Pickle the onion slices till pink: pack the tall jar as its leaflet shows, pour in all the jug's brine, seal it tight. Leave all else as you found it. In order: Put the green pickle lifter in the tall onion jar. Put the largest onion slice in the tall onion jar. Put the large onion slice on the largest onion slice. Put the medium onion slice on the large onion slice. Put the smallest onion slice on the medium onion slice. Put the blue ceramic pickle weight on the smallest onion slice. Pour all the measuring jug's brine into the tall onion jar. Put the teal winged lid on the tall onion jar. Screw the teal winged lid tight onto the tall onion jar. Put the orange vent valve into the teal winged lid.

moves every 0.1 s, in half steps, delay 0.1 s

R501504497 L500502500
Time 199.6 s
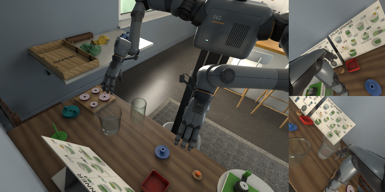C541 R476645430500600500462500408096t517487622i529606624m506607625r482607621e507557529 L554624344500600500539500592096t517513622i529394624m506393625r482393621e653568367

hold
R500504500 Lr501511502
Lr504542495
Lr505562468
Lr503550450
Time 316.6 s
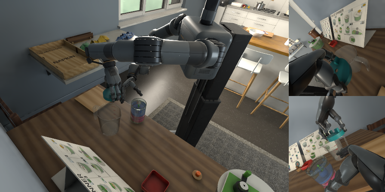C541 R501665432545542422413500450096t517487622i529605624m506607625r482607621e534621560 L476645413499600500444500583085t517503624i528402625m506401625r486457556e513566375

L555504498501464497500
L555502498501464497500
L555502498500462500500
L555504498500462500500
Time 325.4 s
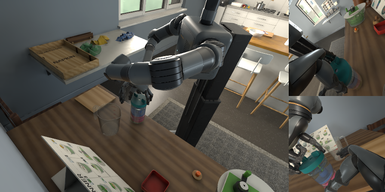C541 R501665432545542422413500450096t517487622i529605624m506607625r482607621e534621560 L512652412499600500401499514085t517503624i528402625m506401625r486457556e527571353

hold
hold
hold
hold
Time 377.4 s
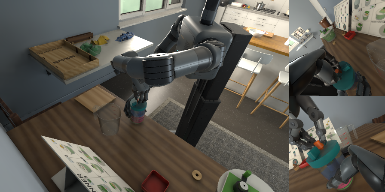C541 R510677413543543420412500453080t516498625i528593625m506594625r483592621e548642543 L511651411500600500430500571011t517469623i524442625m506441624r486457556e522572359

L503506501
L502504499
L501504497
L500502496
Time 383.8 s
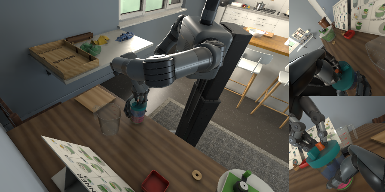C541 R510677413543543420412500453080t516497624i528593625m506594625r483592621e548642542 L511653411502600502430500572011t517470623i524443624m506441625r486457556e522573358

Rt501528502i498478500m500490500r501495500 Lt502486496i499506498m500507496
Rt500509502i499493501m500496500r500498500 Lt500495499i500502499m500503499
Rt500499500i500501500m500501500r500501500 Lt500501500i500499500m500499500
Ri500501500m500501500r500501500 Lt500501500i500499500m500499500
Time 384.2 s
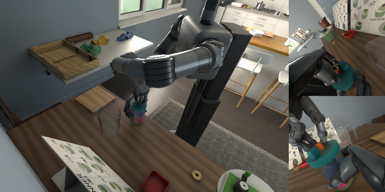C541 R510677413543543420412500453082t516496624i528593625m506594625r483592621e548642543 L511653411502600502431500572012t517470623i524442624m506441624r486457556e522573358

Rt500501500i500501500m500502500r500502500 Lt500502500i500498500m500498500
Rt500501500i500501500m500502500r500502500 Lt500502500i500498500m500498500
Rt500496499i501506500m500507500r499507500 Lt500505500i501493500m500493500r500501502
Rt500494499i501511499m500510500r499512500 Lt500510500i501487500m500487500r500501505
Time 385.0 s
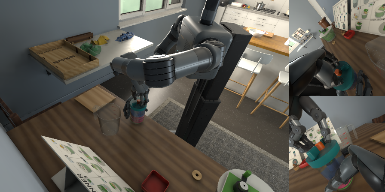C541 R510677413543543420412500453096t517487622i529605624m506607625r482606621e548642543 L511653411502600502431500572039t516481623i526426624m506426625r487459562e522573358

R499500503 L500498500
R491496518i500503499 L500480500
R478490537 L500456500
R468482558i500502499 L501434493e517444490
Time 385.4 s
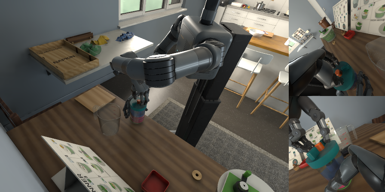C541 R509676414543543420412500453096t517487622i529604624m506607625r482607621e547641544 L511651411502600502431500572040t516482623i526425624m506425625r487460566e523572358

R460474570 L503426479e531426481
R456468574 L509442449
R457462572 L514466422
R463462562 L516480408
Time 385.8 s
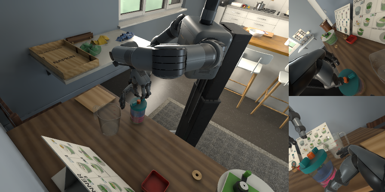C541 R501671429542543420412500453096t517487622i529606623m506607625r482607621e539629556 L512636406502600502431500572040t516482623i526425624m506425625r487460567e529561353

R468464553 L517484406
R475470545 L516486417
R480478538 L511486430
R487490524 L509488445
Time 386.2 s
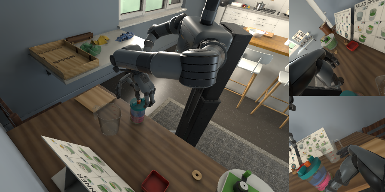C541 R494662440542543420412500453096t517487622i529606623m506607625r482607621e532613565 L515632386502600503430499572040t516482623i526425624m506425625r487460567e547558341

R494498507 L508492456
L503498474
L500502491
hold
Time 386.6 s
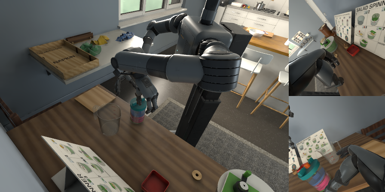C541 R492661443543543420412500453096t517487622i529606623m506607625r482607621e530608566 L517630377502600502431500572040t516482623i526425624m506425625r487460567e556557338

hold
hold
hold
hold
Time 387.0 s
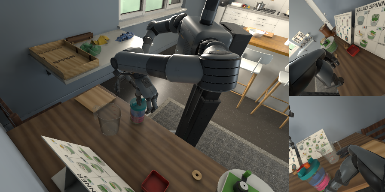C541 R492661443543543420412500453096t517487622i529606623m506607625r482607621e530608566 L517630377502600502430500572040t516482623i526425624m506425625r487460567e556557338

hold
L500502500
hold
hold
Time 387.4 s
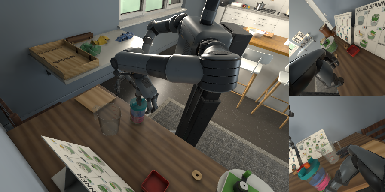C541 R492661443543543420412500453096t517487622i529606623m506607625r482607621e530608566 L517630377502600502430500572040t516482623i526425624m506425625r487460567e556557338

hold
hold
hold
hold
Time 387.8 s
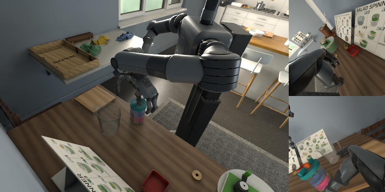C541 R492661443543543420412500453096t517487622i529606623m506607625r482607621e530608566 L517630377502600502430500572040t516482623i526425624m506425625r487460567e556557338

hold
hold
hold
hold
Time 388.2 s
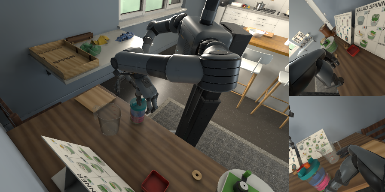C541 R492661443543543420412500453096t517487622i529606623m506607625r482607621e530608566 L517630377502600502430500572040t516482623i526425624m506425625r487460567e556557338

hold
hold
hold
hold
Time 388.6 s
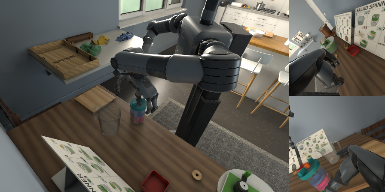C541 R492661443543543420412500453096t517487622i529606623m506607625r482607621e530608566 L517630377502600502430500572040t516482623i526425624m506425625r487460567e556557338

hold
hold
hold
hold
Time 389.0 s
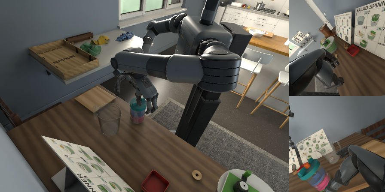C541 R492661443543543420412500453096t517487622i529606623m506607625r482607621e530608566 L517630377502600502430500572040t516482623i526425624m506425625r487460567e556557338

hold
hold
hold
hold
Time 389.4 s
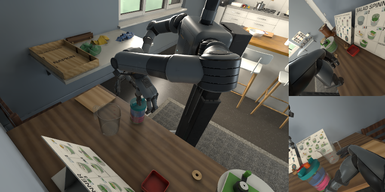C541 R492661443543543420412500453096t517487622i529606623m506607625r482607621e530608566 L517630377502600502430500572040t516482623i526425624m506425625r487460567e556557338

hold
hold
hold
hold
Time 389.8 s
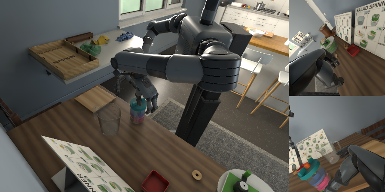C541 R492661443543543420412500453096t517487622i529606623m506607625r482607621e530608566 L517630377502600502430500572040t516482623i526425624m506425625r487460567e556557338

hold
hold
hold
hold
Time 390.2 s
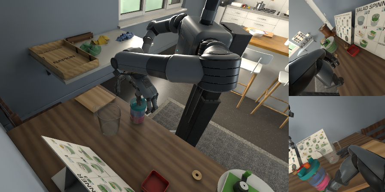C541 R492661443543543420412500453096t517487622i529606623m506607625r482607621e530608566 L517630377502600502430500572040t516482623i526425624m506425625r487460567e556557338

hold
hold
hold
hold
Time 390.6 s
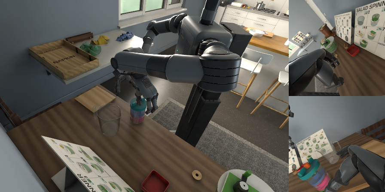C541 R492661443543543420412500453096t517487622i529606623m506607625r482607621e530608566 L517630377502600502430500572040t516482623i526425624m506425625r487460567e556557338

hold
hold
hold
hold
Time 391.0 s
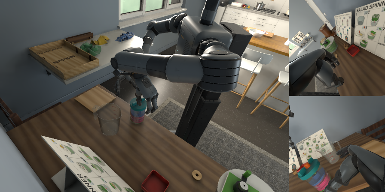C541 R492661443543543420412500453096t517487622i529606623m506607625r482607621e530608566 L517630377502600502430500572040t516482623i526425624m506425625r487460567e556557338

hold
hold
hold
hold
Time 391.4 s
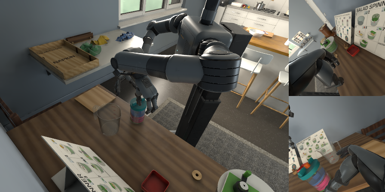C541 R492661443543543420412500453096t517487622i529606623m506607625r482607621e530608566 L517630377502600502430500572040t516482623i526425624m506425625r487460567e556557338

hold
hold
hold
hold
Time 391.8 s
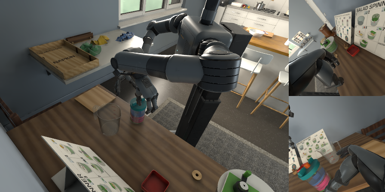C541 R492661443543543420412500453096t517487622i529606623m506607625r482607621e530608566 L517630377502600502430500572040t516482623i526425624m506425625r487460567e556557338

hold
hold
hold
hold
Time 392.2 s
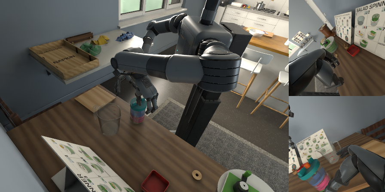C541 R492661443543543420412500453096t517487622i529606623m506607625r482607621e530608566 L517630377502600502430500572040t516482623i526425624m506425625r487460567e556557338

hold
hold
hold
hold
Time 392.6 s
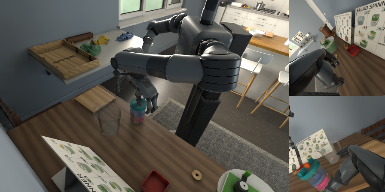C541 R492661443543543420412500453096t517487622i529606623m506607625r482607621e530608566 L517630377502600502430500572040t516482623i526425624m506425625r487460567e556557338

hold
hold
hold
hold
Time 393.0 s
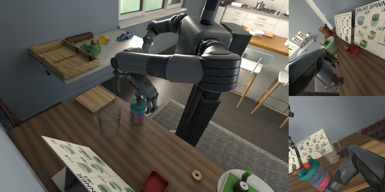C541 R492661443543543420412500453096t517487622i529606623m506607625r482607621e530608566 L517630377502600502430500572040t516482623i526425624m506425625r487460567e556557338

hold
hold
hold
hold
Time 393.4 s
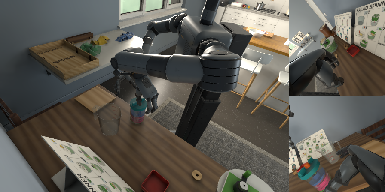C541 R492661443543543420412500453096t517487622i529606623m506607625r482607621e530608566 L517630377502600502430500572040t516482623i526425624m506425625r487460567e556557338

hold
hold
hold
hold
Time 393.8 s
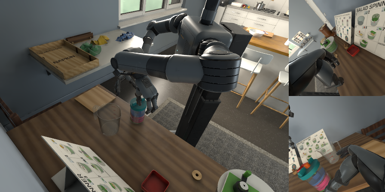C541 R492661443543543420412500453096t517487622i529606623m506607625r482607621e530608566 L517630377502600502430500572040t516482623i526425624m506425625r487460567e556557338

hold
hold
hold
hold
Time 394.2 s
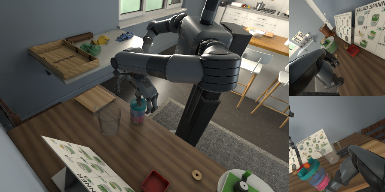C541 R492661443543543420412500453096t517487622i529606623m506607625r482607621e530608566 L517630377502600502430500572040t516482623i526425624m506425625r487460567e556557338

hold
hold
hold
hold
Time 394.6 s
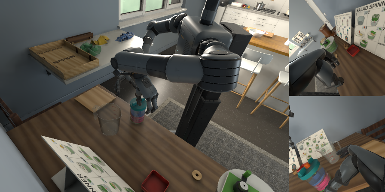C541 R492661443543543420412500453096t517487622i529606623m506607625r482607621e530608566 L517630377502600502430500572040t516482623i526425624m506425625r487460567e556557338

hold
hold
hold
hold
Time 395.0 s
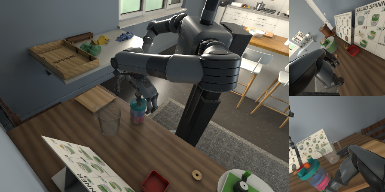C541 R492661443543543420412500453096t517487622i529606623m506607625r482607621e530608566 L517630377502600502430500572040t516482623i526425624m506425625r487460567e556557338

hold
hold
hold
hold
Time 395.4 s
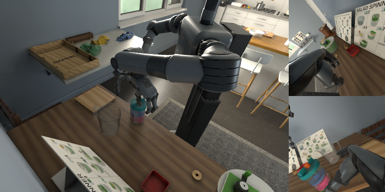C541 R492661443543543420412500453096t517487622i529606623m506607625r482607621e530608566 L517630377502600502430500572040t516482623i526425624m506425625r487460567e556557338

hold
hold
hold
hold
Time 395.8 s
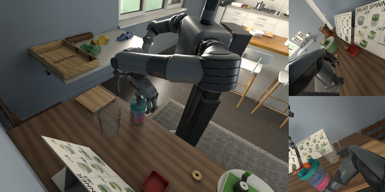C541 R492661443543543420412500453096t517487622i529606623m506607625r482607621e530608566 L517630377502600502430500572040t516482623i526425624m506425625r487460567e556557338

hold
hold
hold
hold
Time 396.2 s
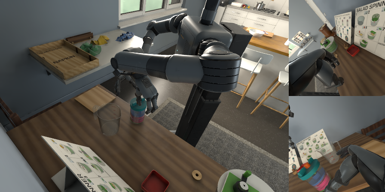C541 R492661443543543420412500453096t517487622i529606623m506607625r482607621e530608566 L517630377502600502430500572040t516482623i526425624m506425625r487460567e556557338

hold
hold
hold
hold
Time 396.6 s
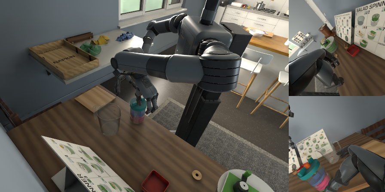C541 R492661443543543420412500453096t517487622i529606623m506607625r482607621e530608566 L517630377502600502430500572040t516482623i526425624m506425625r487460567e556557338

hold
hold
hold
hold
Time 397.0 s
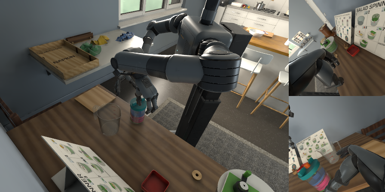C541 R492661443543543420412500453096t517487622i529606623m506607625r482607621e530608566 L517630377502600502430500572040t516482623i526425624m506425625r487460567e556557338

hold
hold
hold
hold
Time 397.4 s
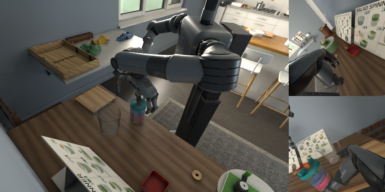C541 R492661443543543420412500453096t517487622i529606623m506607625r482607621e530608566 L517630377502600502430500572040t516482623i526425624m506425625r487460567e556557338

hold
hold
hold
hold
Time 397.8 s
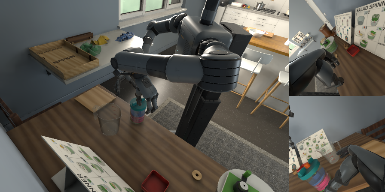C541 R492661443543543420412500453096t517487622i529606623m506607625r482607621e530608566 L517630377502600502430500572040t516482623i526425624m506425625r487460567e556557338

hold
hold
hold
hold
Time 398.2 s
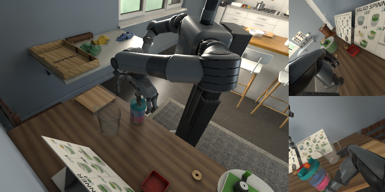C541 R492661443543543420412500453096t517487622i529606623m506607625r482607621e530608566 L517630377502600502430500572040t516482623i526425624m506425625r487460567e556557338

hold
hold
hold
hold
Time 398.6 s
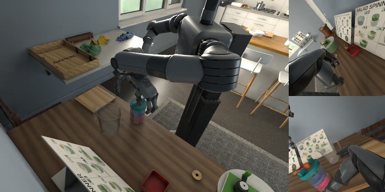C541 R492661443543543420412500453096t517487622i529606623m506607625r482607621e530608566 L517630377502600502430500572040t516482623i526425624m506425625r487460567e556557338

hold
hold
hold
hold
